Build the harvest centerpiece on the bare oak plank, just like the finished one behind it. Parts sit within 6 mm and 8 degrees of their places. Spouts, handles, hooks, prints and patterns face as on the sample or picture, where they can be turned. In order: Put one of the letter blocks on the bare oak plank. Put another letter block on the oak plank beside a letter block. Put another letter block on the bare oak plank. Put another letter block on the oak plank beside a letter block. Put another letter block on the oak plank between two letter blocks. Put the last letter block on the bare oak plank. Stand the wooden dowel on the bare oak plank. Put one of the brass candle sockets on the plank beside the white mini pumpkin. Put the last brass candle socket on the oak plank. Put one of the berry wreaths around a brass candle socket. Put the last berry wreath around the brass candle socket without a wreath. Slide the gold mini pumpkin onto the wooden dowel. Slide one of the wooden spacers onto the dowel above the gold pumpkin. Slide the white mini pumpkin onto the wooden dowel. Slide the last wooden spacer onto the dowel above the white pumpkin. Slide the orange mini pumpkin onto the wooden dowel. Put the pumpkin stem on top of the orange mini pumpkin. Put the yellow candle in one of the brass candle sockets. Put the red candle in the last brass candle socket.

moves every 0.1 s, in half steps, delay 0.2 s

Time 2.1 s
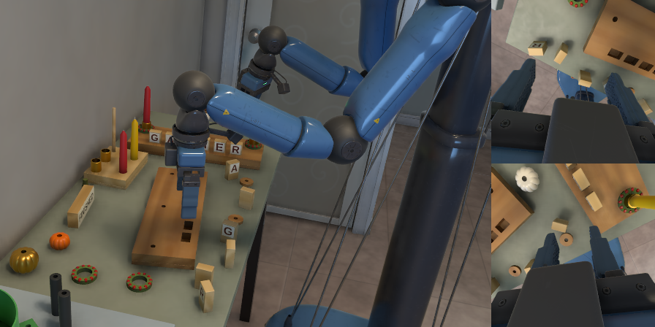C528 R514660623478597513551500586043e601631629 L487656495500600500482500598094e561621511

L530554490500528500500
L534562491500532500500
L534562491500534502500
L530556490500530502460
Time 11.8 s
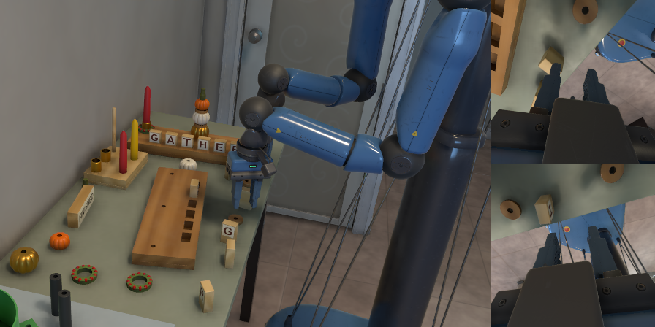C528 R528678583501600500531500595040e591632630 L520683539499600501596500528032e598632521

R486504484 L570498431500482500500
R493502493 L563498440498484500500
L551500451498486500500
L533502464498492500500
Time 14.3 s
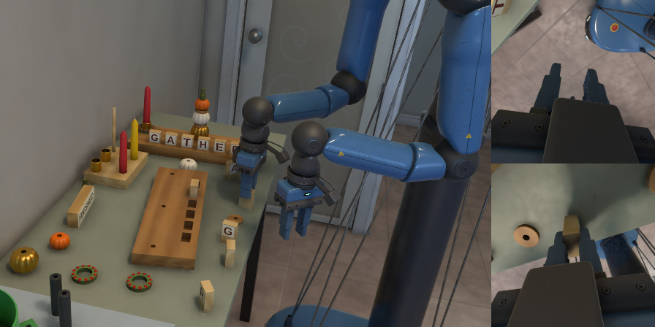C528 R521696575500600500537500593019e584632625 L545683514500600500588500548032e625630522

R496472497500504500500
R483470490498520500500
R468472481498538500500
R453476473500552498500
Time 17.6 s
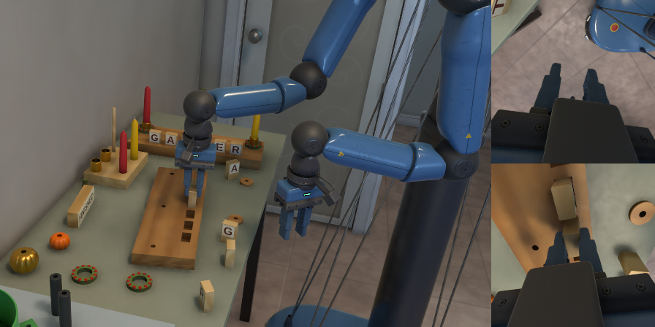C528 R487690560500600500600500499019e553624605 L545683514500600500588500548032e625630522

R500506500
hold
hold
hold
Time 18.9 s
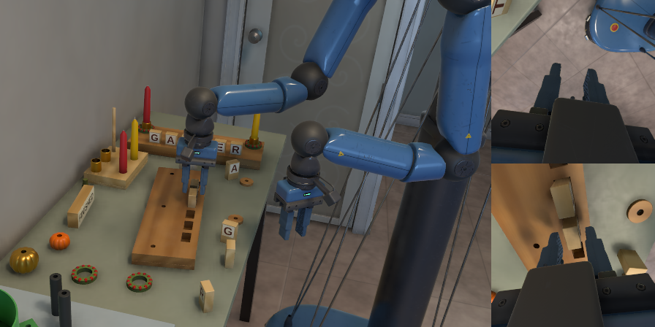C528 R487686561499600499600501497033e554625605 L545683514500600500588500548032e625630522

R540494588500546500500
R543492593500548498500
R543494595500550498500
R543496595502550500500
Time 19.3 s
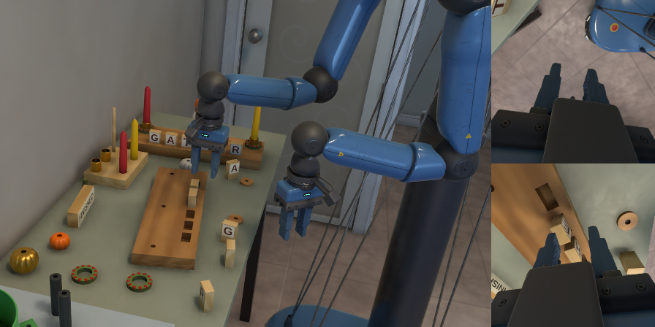C528 R494682575499600499596501472040e564629614 L545683514500600500588500548032e625630522

R543498595502548500500
R541496593500548498500
R537496582500544498500
R531498567502536498500
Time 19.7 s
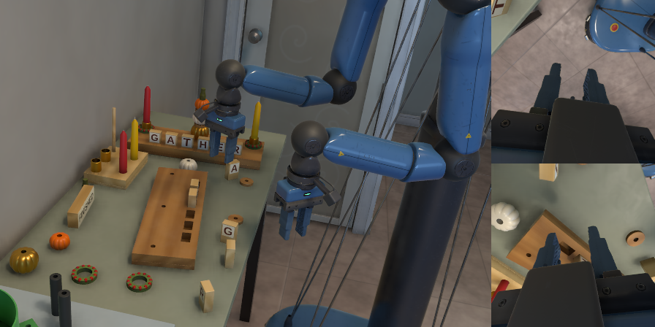C528 R503680596499600499578500438040e579632624 L545683514500600500588500548032e625630522

R520500547502524500500
R510500528502514500500
R506500513
hold
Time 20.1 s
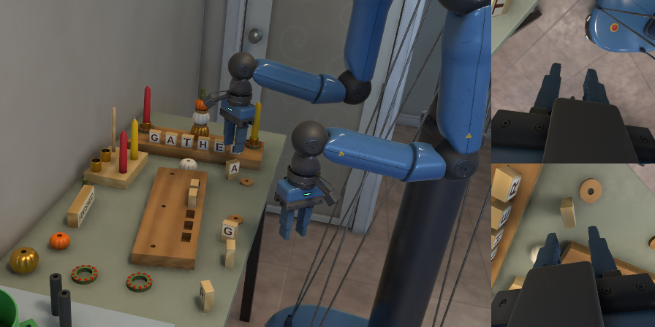C528 R510680611500600499558500419040e588632627 L545683514500600500588500548032e625630522

R500498500500500500500
hold
R500502500
R498518500
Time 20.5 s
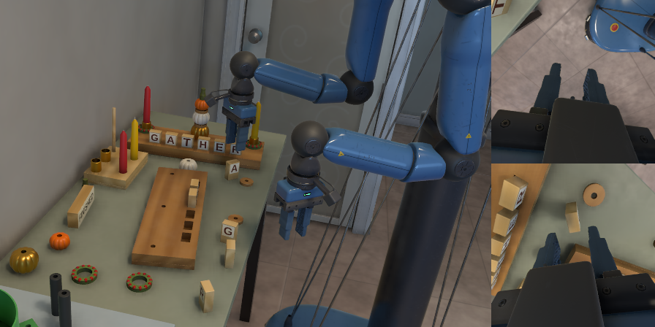C528 R511680613500600500556500417040e589632627 L545683514500600500588500548032e625630522

R498534500
R500552500
R500564500500498500500
R502552500
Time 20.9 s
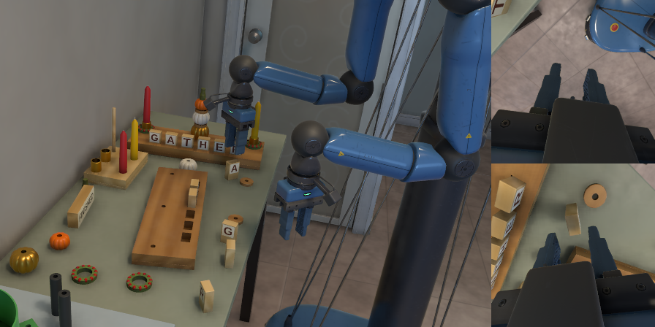C528 R511684613500600500556500417040e589632627 L545683514500600500588500548032e625630522

R500532500500500500475
R500516500
R500506498
R500502498
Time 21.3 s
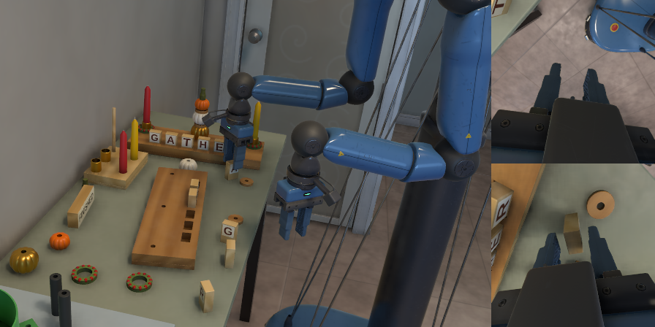C528 R511695613500600500557500418040e589632627 L545683514500600500588500548032e625630522

hold
hold
R500502500500500500494
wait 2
R500486500
R500472498500498500500
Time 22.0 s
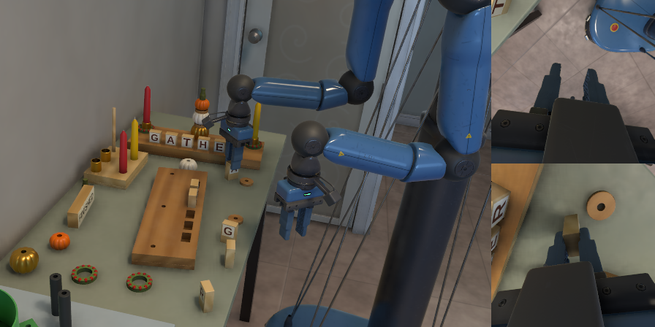C528 R511696613500600500557500418019e589632627 L545683514500600500588500548032e625630522

R497464481500494500500
R493464463498488500500
R485474435498478500500
R480488412498470500500
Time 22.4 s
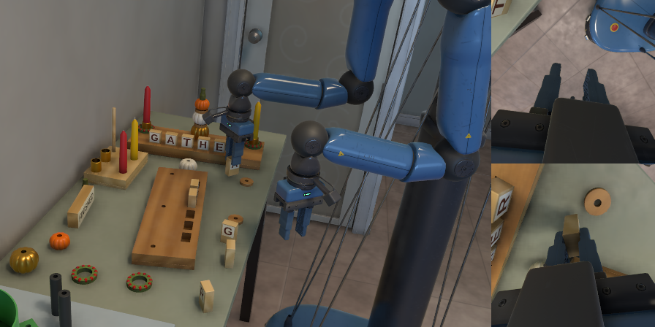C528 R511691611500600500559500419019e589632627 L545683514500600500588500548032e625630522

R479490404496466499500
R479488402494466499500
R477488402496468499500
R477488404496466499500
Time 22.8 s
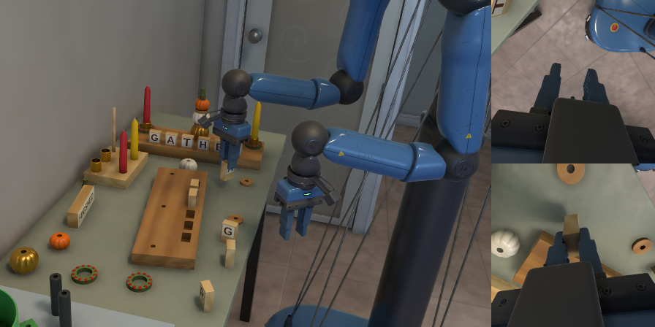C528 R507687594500600499574499433019e581632624 L545683514500600500588500548032e625630522

R479488402496466499500
R479488402496466499500
R479488404496466499500
R477490406496466499500
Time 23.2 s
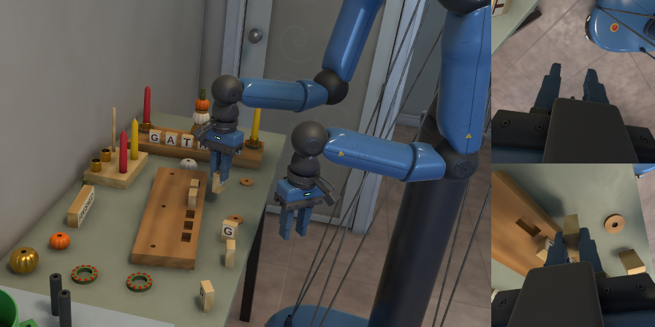C528 R502684572501600496589497455019e569630616 L545683514500600500588500548032e625630522

R470490415500468500500
R462490426502468502500
R457494444503472505500
R461498460505478505500
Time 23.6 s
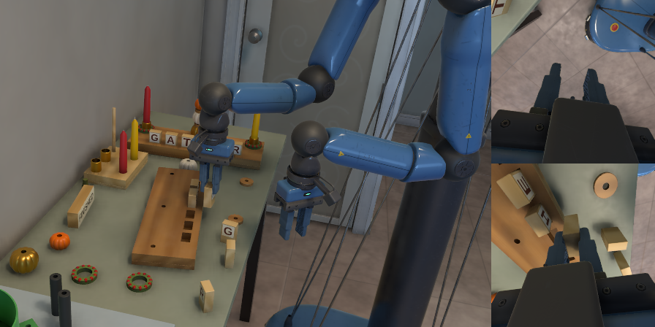C528 R496682551503600496598496479019e557625603 L545683514500600500588500548032e625630522

R471498476503484505500
R482498487501490504500
hold
R500500498
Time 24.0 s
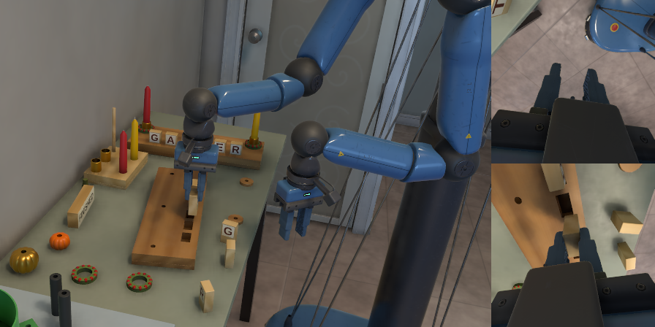C528 R488681541501600500600499497019e548618594 L545683514500600500588500548032e625630522

hold
R500498500
R498500498
R500504486
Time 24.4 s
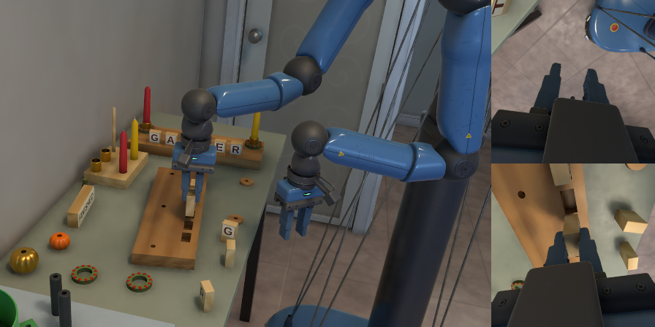C528 R487681541500600500600500499019e547617593 L545683514500600500588500548032e625630522

R500508474
R499516478
R500524486
R501522492
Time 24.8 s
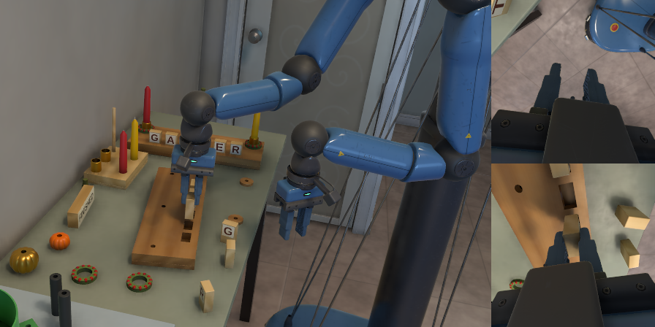C528 R487682537500600500600500499019e546616591 L545683514500600500588500548032e625630522

R500518498
R500516500
R500514502
hold
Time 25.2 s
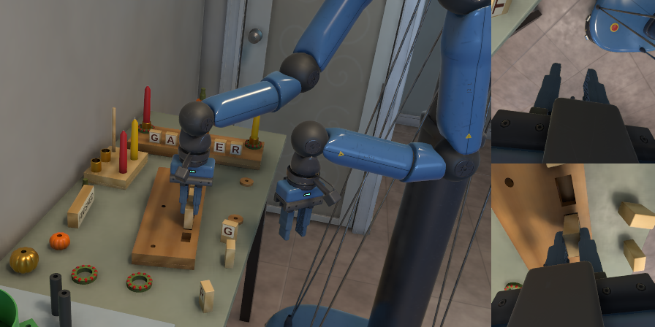C528 R487687535500600500600500499019e545614589 L545683514500600500588500548032e625630522

hold
hold
R500506500
R500514500
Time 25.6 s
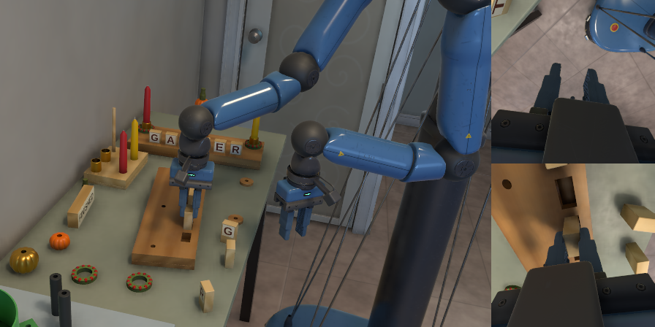C528 R487689536500600500600500499019e544614589 L545683514500600500588500548032e625630522

R500514500
R500510500500500500514
R502504500
hold
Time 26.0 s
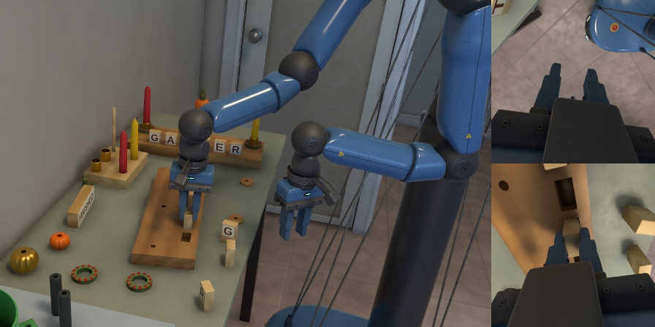C528 R486692536500600500600500499019e544613588 L545683514500600500588500548032e625630522

hold
hold
R500500500
hold
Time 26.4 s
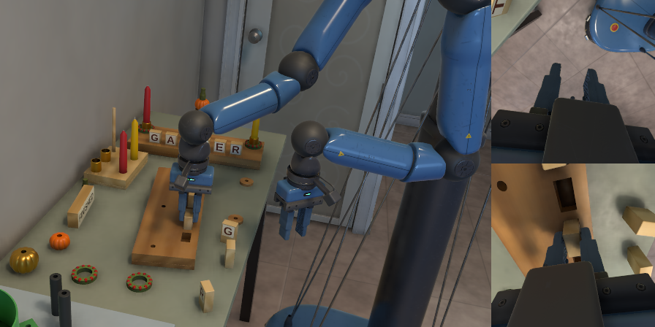C528 R487692536500600500600500499029e544613588 L545683514500600500588500548032e625630522

hold
R500482500
R500464502 L498498502500498500507
R498456512500496500500 L485498508500490500500
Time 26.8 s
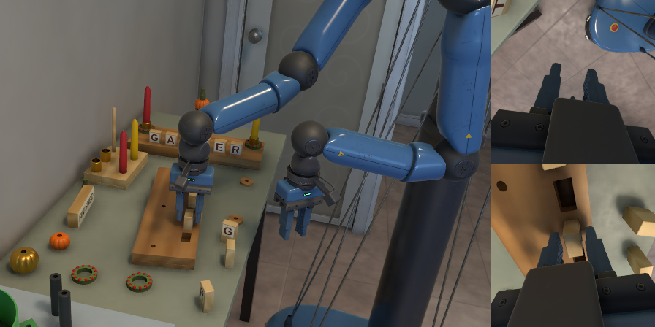C528 R487692536500600500600500499033e544613588 L545683514500600500588500548032e625630522

R496456526500492500500 L469496518500480500500
R494474556500484500500 L445494533500466500500
R488494583500476500500 L421492545500452500500
R486500601500470498500 L410490554500444498500
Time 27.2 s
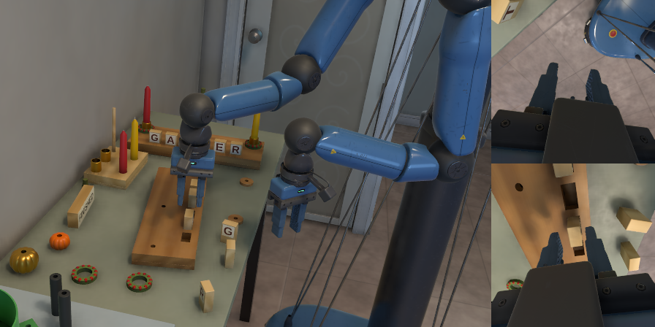C528 R486682540499600500600501503033e546616591 L540682517499600500581500558039e621631521

R485498607500468498500 L410490554500442498500
R487500609500468500500 L418492549500448500500
R487502607502468500500 L432492541502458502500
R489500608502468500500 L454494528502470502500
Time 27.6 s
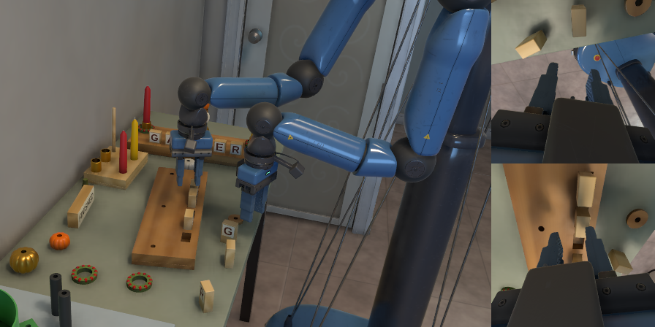C528 R483682562500600499597500526033e550622603 L520680529501600499551500586039e601632520

R487500605502470500500 L474496514500482500500
R489502593502472500500 L489498507500490500500
R489502579500476500500
R492502555500484500500
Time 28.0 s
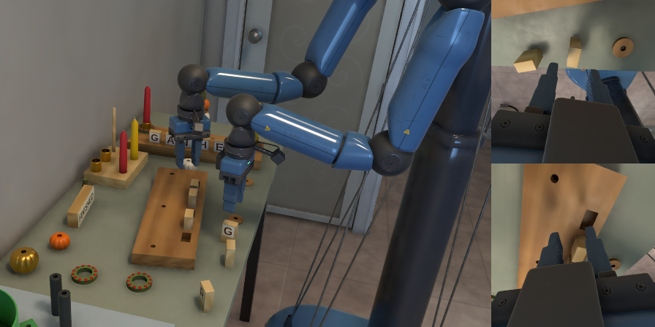C528 R480682586500600500588500548033e555626614 L511679534500600500532500595039e590631522

R496500532502490500500
R498500514
hold
hold
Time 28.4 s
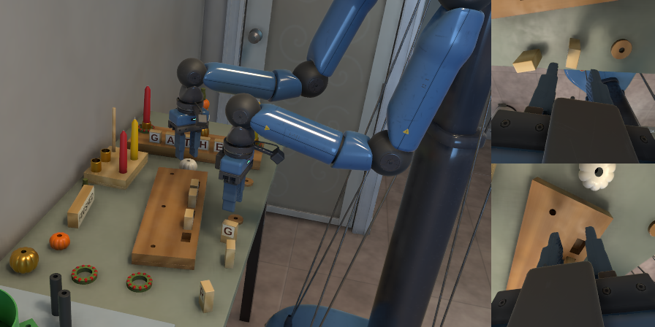C528 R479683597500600500582500558033e556627618 L511679534500600500532500595039e589631522

hold
R500498500 L500516500
L500536500500502500500
L502554500
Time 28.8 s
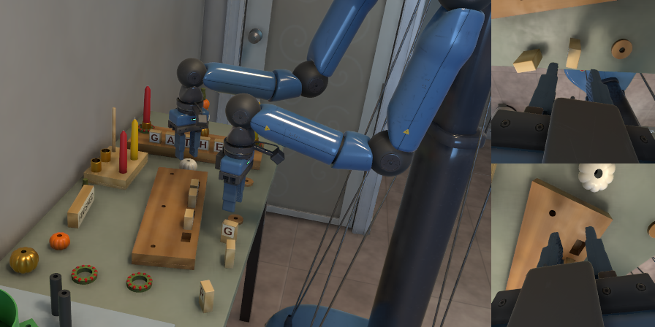C528 R479683597500600500582500558033e556627618 L511680534500600500532500595039e589631522

L502564498
L500552498
L500532500500500502475
L500516502
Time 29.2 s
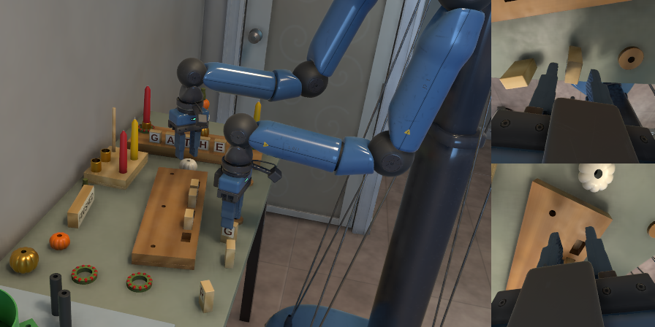C528 R479683597500600500582500558033e556627618 L511692534501600500533500595039e590631522

L500508500
hold
hold
hold
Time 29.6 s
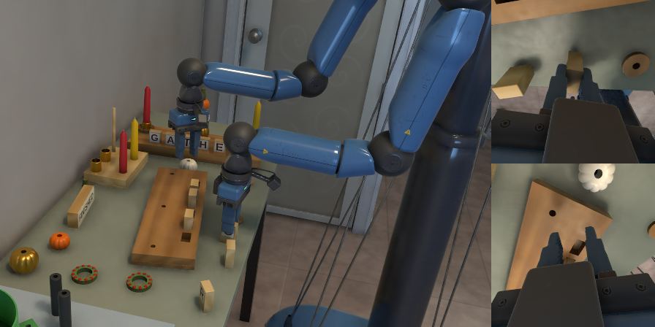C528 R479683597500600500582500558033e556627618 L511696534500600500533500595019e590631522

L500500500500500500494
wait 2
L500486500500498500500
L498474500500492500500
L491474495500474500500
L483478490500454500500
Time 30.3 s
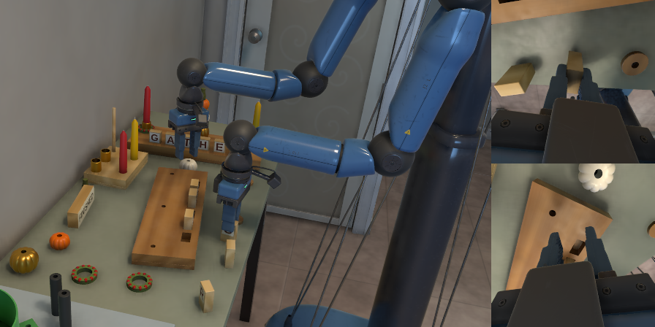C528 R479683597500600500582500558033e556627618 L511694534500600500531500595018e590631522

L480480487500438500500
L476482484500430500500
L476480484500430500500
L476478484500428500500
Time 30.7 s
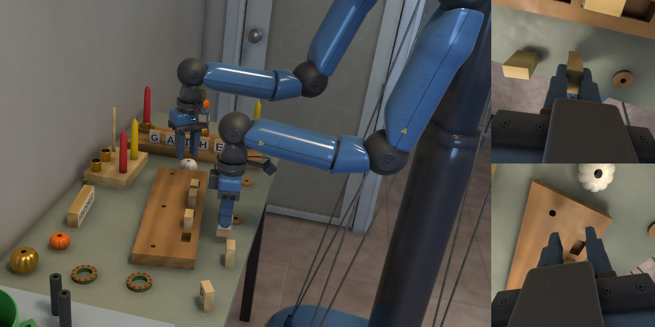C528 R479683597500600500582500558033e556627618 L507689532500600499493501600018e587631522

L476478484500428500500
L478482485500428500500
L476484486500428502500
L476486486500428500500
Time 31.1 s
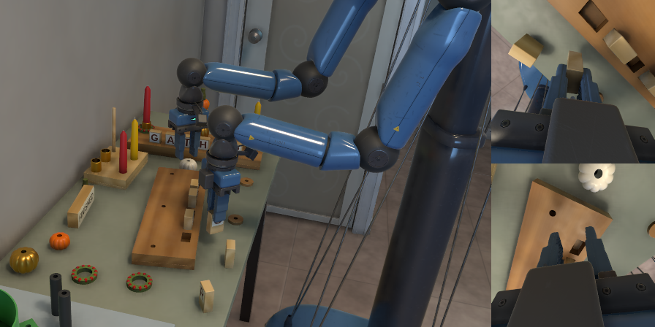C528 R479683597500600500582500558033e556627618 L502685528500600499442501581018e582629522

L474490486500428500500
L476492486500430500500
L477494489500436500500
L479498491500448502500
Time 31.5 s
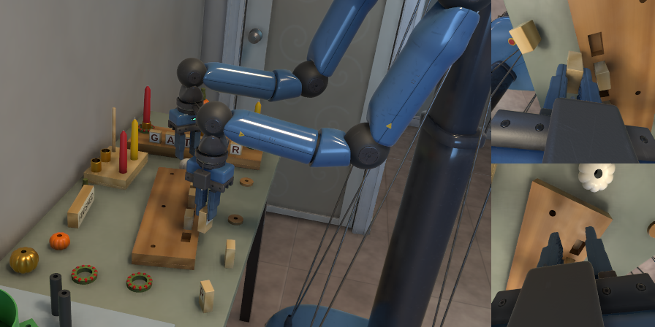C528 R479683597500600500582500558033e556627618 L496682525500600499407501538018e576628521

L485498494502464502500
L490498497502478500500
L496498499500490500500
hold
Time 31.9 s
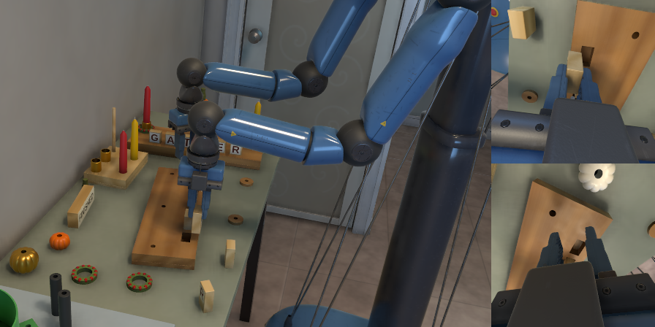C528 R479683597500600500582500558033e556627618 L492682523500600500400500504018e572626521

L500500500
L500500500
L498500500
L486504500
L476508501
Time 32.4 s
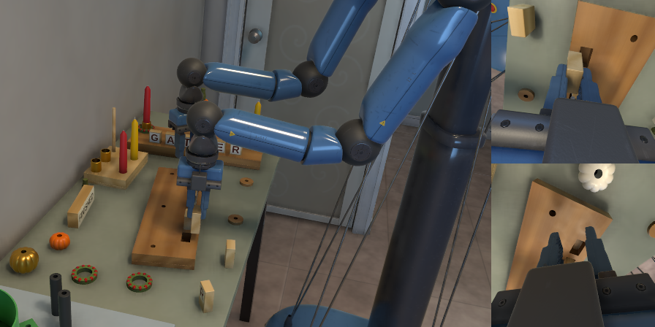C528 R479683597500600500582500558033e556627618 L492682523500600500400500501018e572626521

L478516501
L486524500
L494524501
L498518500
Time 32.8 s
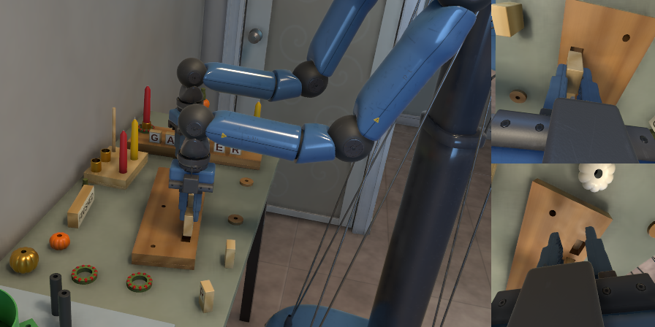C528 R479683597500600500582500558033e556627618 L487685523500600500400500501018e567624521

L502514500
L502512500
L500508500
hold
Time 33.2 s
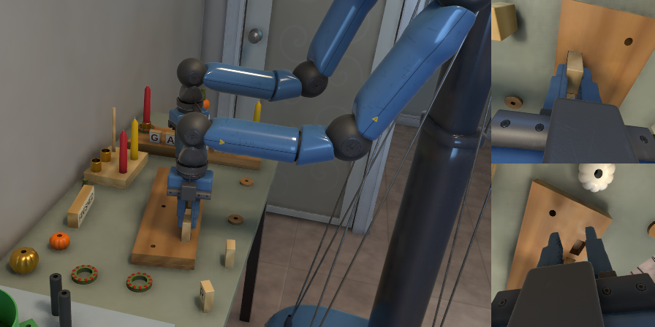C528 R479683597500600500582500558033e556627618 L487689523500600500400500501018e566624521

hold
hold
L502506500
L502512500
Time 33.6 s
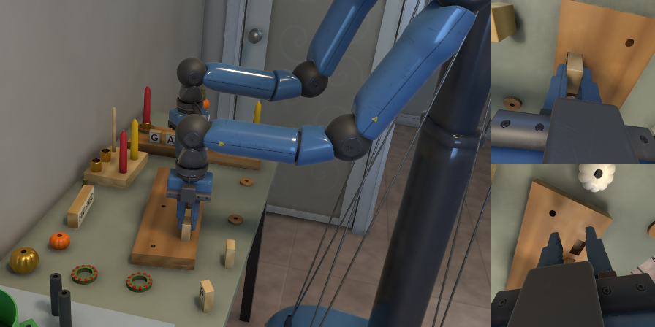C528 R479683597500600500582500558033e556627618 L487690523500600500400500501018e566624521

L500512500
L500510500500500500514
L500506500
hold
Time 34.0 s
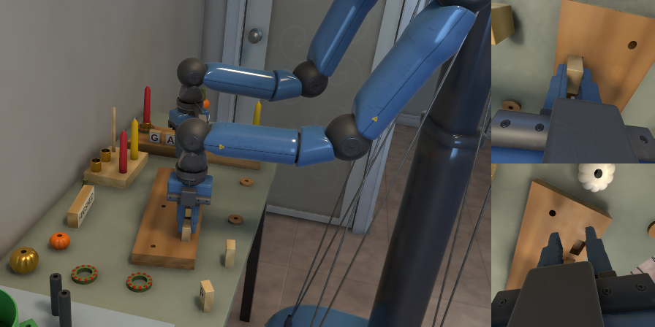C528 R479683597500600500582500558033e556627618 L487692523500600500400500501018e566624521

hold
hold
hold
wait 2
R514500504 L500482500
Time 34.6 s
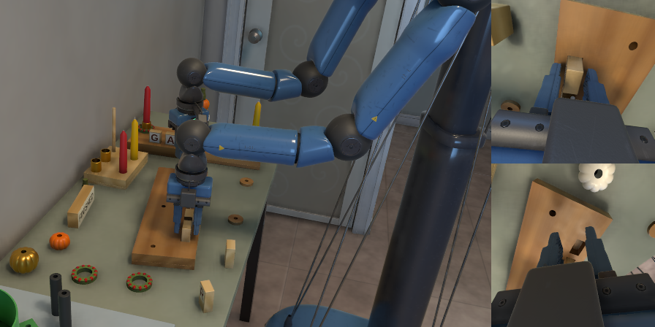C528 R479683597500600500582500558033e556627618 L487693523500600500400500501032e566624521

R529500508 L502466500500500500507
R554500516 L515460494
R576498521 L534462489500498500500
R587498524 L562468476500496500500
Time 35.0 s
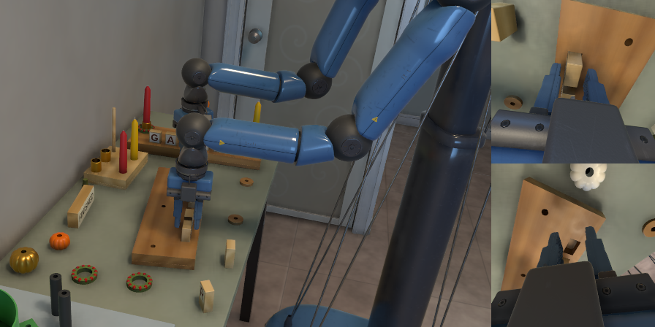C528 R483683598500600500582500558033e559628619 L487688523500600500400500501034e567624521

R588500522 L584476465500496500500
R578500521 L588482464500496500500
R562500517 L577488470
R541500512 L553494479500498498500
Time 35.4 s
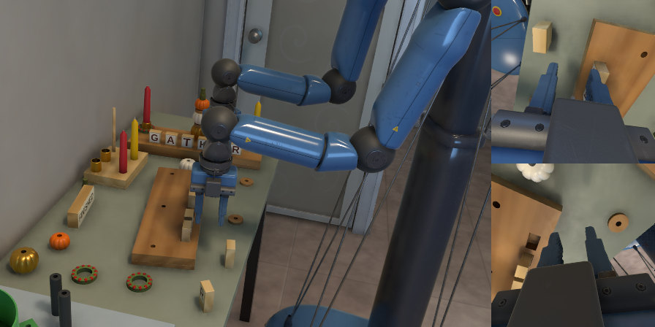C528 R502683603500600500582500558033e577632624 L501681517499600500400499499039e579629520

R523500507 L530496486
L513498494
R502502500
hold
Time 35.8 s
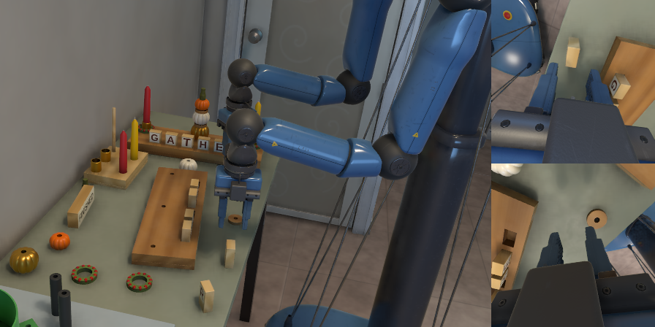C528 R510683605500600500582500558033e587632626 L512679513500600500400500497039e591631519

hold
L500516500
L500536500
L502556500
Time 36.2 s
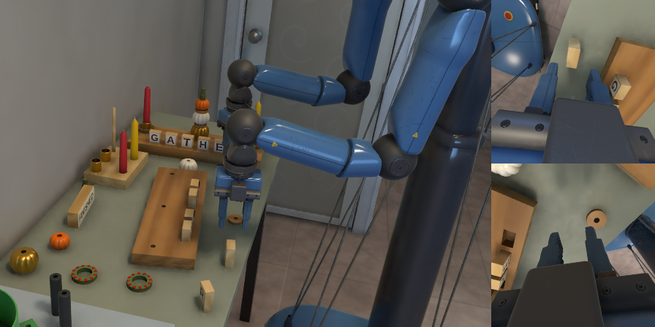C528 R510683605500600500582500558033e587632627 L512680513500600500400500497039e591631519

L502566500
L500552500
L500532500500498500475
L500516500
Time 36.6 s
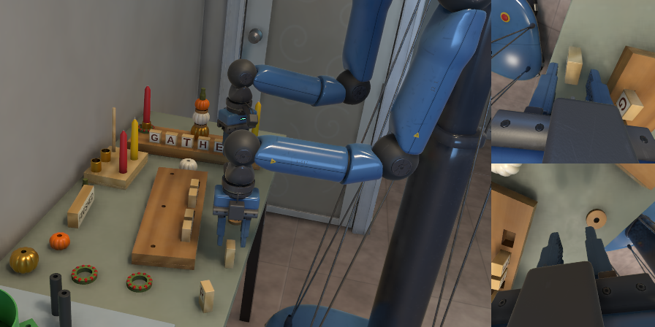C528 R510683605500600500582500558033e587632627 L512693513501600500400501497039e592631519

L500506500
hold
hold
hold
